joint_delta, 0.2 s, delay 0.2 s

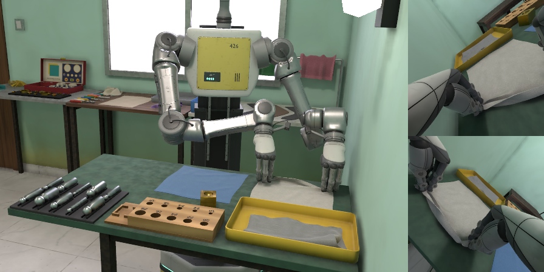R joints 46 3 -71 97 5 -103 89, 537 133 799, 2 0 -100, 99 -11 2, 0, tips 16 36 136, 25 51 135, 7 54 137, -11 51 132. L joints 13 25 -7 113 25 -82 8, 607 314 799, 3 -1 -100, -97 22 -3, 0, tips 17 -40 136, 24 -54 135, 6 -52 136, -11 -51 131. Torso joints 699. Base. Camera 1780 -116 1303, -96 3 -28, 2 100 2

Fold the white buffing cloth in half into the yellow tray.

R508502512505506493491500t503522493i498492497m499493497r500501500 L513502500501503488505500t502479493i498509496m499506497r500500500 B500500500
